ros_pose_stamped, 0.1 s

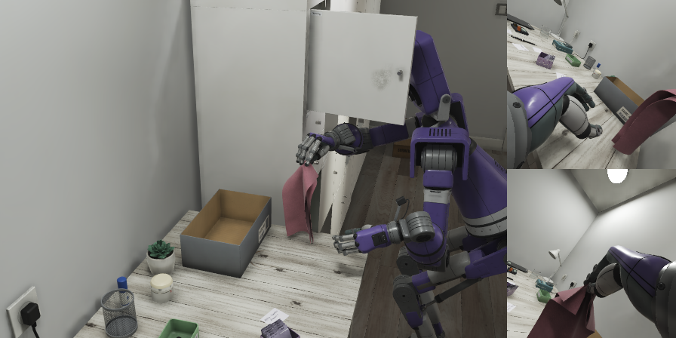R 484 373 282, 34 77 -53, 22 49 85, 0, tips 13 40 124, 22 49 125, 5 51 127, -13 47 122. L 339 489 114, 80 -43 -42, -47 -88 1, 40, tips 15 -20 125, 21 -74 126, 4 -74 125, -12 -75 122. Camera 165 1802 947, 29 -86 -43, -95 -32 -1
right_pose: {position: {x: 0.4843, y: 0.3730, z: 0.2819}, orientation: {x: 0.182, y: 0.856, z: 0.473, w: 0.100}}
right_gripper: {position: 0.0000}
right_thumb: {thumb_x: 0.0131, thumb_y: 0.0405, thumb_z: 0.1244}
right_index: {index_x: 0.0223, index_y: 0.0488, index_z: 0.1252}
right_middle: {middle_x: 0.0046, middle_y: 0.0508, middle_z: 0.1269}
right_ring: {ring_x: -0.0126, ring_y: 0.0472, ring_z: 0.1220}
left_pose: {position: {x: 0.3388, y: 0.4894, z: 0.1136}, orientation: {x: 0.818, y: -0.203, z: 0.522, w: 0.133}}
left_gripper: {position: 0.0397}
left_thumb: {thumb_x: 0.0151, thumb_y: -0.0195, thumb_z: 0.1246}
left_index: {index_x: 0.0210, index_y: -0.0741, index_z: 0.1257}
left_middle: {middle_x: 0.0040, middle_y: -0.0744, middle_z: 0.1250}
left_ring: {ring_x: -0.0125, ring_y: -0.0747, ring_z: 0.1217}

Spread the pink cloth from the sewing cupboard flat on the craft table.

right_pose: {position: {x: 0.4842, y: 0.3730, z: 0.2820}, orientation: {x: 0.182, y: 0.856, z: 0.473, w: 0.100}}
right_thumb: {thumb_x: 0.0196, thumb_y: 0.0771, thumb_z: 0.1045}
right_index: {index_x: 0.0178, index_y: 0.0268, index_z: 0.1138}
right_middle: {middle_x: 0.0050, middle_y: 0.0357, middle_z: 0.1186}
right_ring: {ring_x: -0.0125, ring_y: 0.0474, ring_z: 0.1218}
left_pose: {position: {x: 0.3391, y: 0.4892, z: 0.1138}, orientation: {x: 0.818, y: -0.203, z: 0.522, w: 0.133}}
left_thumb: {thumb_x: 0.0150, thumb_y: -0.0192, thumb_z: 0.1245}
left_index: {index_x: 0.0210, index_y: -0.0737, index_z: 0.1253}
left_middle: {middle_x: 0.0041, middle_y: -0.0749, middle_z: 0.1250}
left_ring: {ring_x: -0.0125, ring_y: -0.0746, ring_z: 0.1217}
